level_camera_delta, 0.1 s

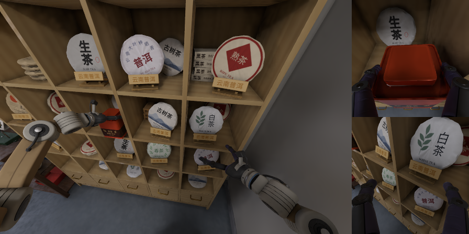R 180 450 314, -41 34 84, 90 0 44, 126, tips 0 -74 146, 0 74 147. L -367 404 528, 11 51 85, 99 1 -13, 113, tips 0 65 147, 0 -64 147. Base. Head 0 38. Camera 1635, 0 62 79, 100 0 0

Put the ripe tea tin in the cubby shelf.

R500500500t500500500i500500500 L504501527501500500485t500470502i500548499 B500500500
